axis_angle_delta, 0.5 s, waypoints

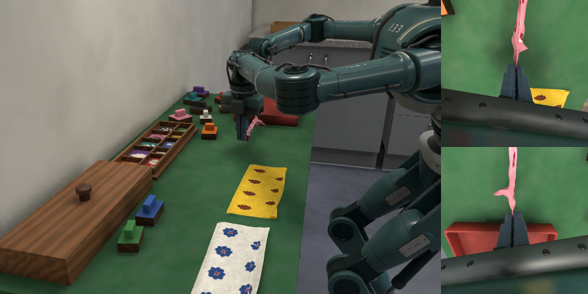R 484 -109 54, 0 1 -100, 97 26 1, 2. L 489 107 54, -1 -1 -100, -98 19 1, 2. Base. Camera 275 1178 490, 23 -89 -40, -97 -25 0

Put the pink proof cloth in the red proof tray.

right position: 0.0 -1.4 1.8; rotation: -0.01 0.00 -1.00 14.1; gripper: 0.0
left position: -0.2 -0.2 1.8; rotation: 0.04 0.00 1.00 11.4; gripper: 0.0
base: 0.0 0.0 0.0
